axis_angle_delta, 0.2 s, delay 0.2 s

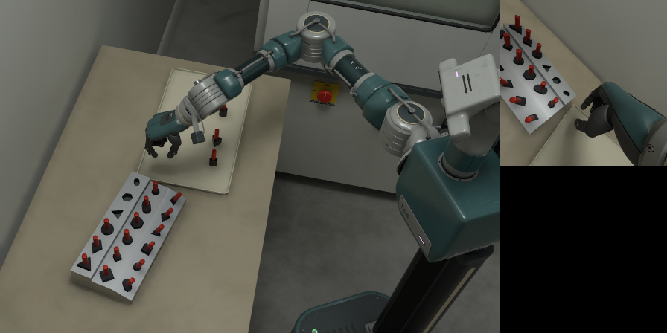R 543 -427 927, 0 1 -100, 95 -32 0, 12, tips 15 28 125, 15 66 125, 7 44 74, -10 40 66, -21 40 59. Base. Camera 803 566 2213, -28 -55 -79, -94 34 10

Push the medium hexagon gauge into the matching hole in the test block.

position: -8.2 -6.8 -0.9; rotation: -0.03 0.00 -1.00 17.0; gripper: 1.1; thumb: 0.0 0.0 0.0; index: 0.0 0.0 0.0; middle: 0.0 0.0 0.0; ring: 0.0 -0.1 0.0; little: 0.0 0.0 0.0
base: 0.0 0.0 0.0
